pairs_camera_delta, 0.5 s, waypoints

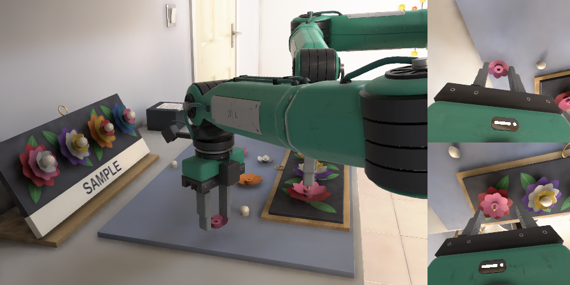R 195 59 836, 3 95 32, 29 -31 91, 72. L 3 133 737, 2 95 32, 68 -25 69, 41. Base. Camera 418, -2 -95 -33

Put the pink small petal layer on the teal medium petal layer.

R: position x=+38 y=-65 z=+91 rotation rx=+0.4 ry=+0.0 rz=+0.0 | L: position x=+54 y=-63 z=+67 rotation rx=-0.4 ry=-6.7 rz=-2.4 grip=-4 | base forward=+0 left=+0 turn_left=+0.0
